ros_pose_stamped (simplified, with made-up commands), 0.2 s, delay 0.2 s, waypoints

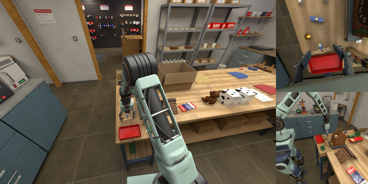R 502 165 67, 0 0 -100, 18 -98 0, 91. Base. Camera 6 127 739, 78 -8 -62, -10 -100 0
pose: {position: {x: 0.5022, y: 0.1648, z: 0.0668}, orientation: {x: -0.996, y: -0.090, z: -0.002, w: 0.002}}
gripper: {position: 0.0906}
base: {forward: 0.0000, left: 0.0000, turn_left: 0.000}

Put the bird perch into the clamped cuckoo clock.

pose: {position: {x: 0.5055, y: 0.1594, z: 0.1678}, orientation: {x: -0.962, y: -0.273, z: 0.000, w: 0.000}}
gripper: {position: 0.0816}
base: {forward: -0.0012, left: 0.0000, turn_left: 0.000}
